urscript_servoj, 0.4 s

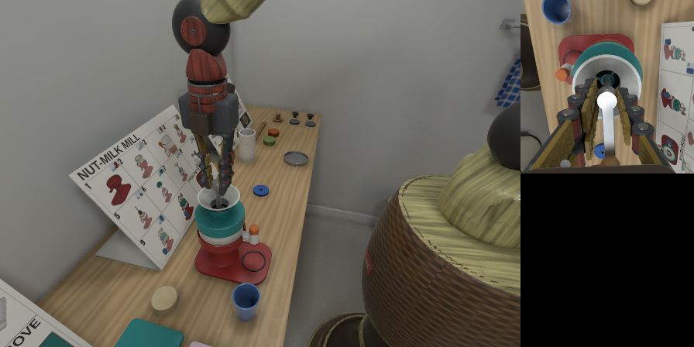R joints -5 11 25 96 -1 48 -81, 570 43 253, -1 -1 -100, 100 -6 -1, 22. Torso joints 273. Base. Camera 412 451 574, 13 -81 -57, -98 -18 3
servoj([-0.0834, 0.1843, 0.4430, 1.6813, -0.0146, 0.8409, -1.4158])
rq_move(213)
set_torso([0.273])
set_base([0.000, 0.000, 0.0000])

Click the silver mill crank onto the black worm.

servoj([-0.0804, 0.1821, 0.4434, 1.6831, -0.0047, 0.8389, -1.4253])
rq_move(184)
